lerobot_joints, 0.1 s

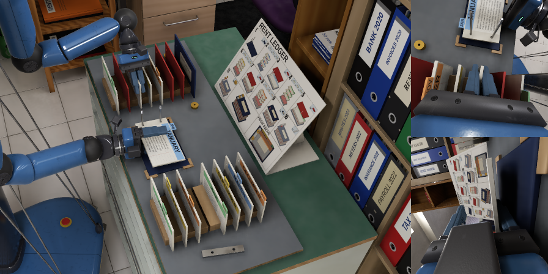R joints -44 -6 74 59 37 37, 499 29 71, 98 22 0, 0 0 -100, 64. L joints 22 -6 113 36 -105 100, 415 214 98, 19 -53 -82, -93 -35 1, 9. Torso joints 803. Base. Camera 552 -1041 1309, 5 66 -75, 100 -2 5
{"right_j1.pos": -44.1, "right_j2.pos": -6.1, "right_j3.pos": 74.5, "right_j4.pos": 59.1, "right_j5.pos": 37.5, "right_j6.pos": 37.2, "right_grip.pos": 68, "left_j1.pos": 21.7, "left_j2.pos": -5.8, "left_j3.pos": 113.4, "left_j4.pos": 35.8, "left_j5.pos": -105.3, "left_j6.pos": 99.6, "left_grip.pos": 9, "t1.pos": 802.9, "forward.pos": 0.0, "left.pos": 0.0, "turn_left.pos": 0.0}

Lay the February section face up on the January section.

{"right_j1.pos": -35.0, "right_j2.pos": -8.3, "right_j3.pos": 76.6, "right_j4.pos": 48.4, "right_j5.pos": 30.7, "right_j6.pos": 46.1, "right_grip.pos": 68, "left_j1.pos": 20.1, "left_j2.pos": -4.7, "left_j3.pos": 117.9, "left_j4.pos": 39.6, "left_j5.pos": -107.9, "left_j6.pos": 105.1, "left_grip.pos": 0, "t1.pos": 803.0, "forward.pos": 0.0, "left.pos": -0.1, "turn_left.pos": 0.0}
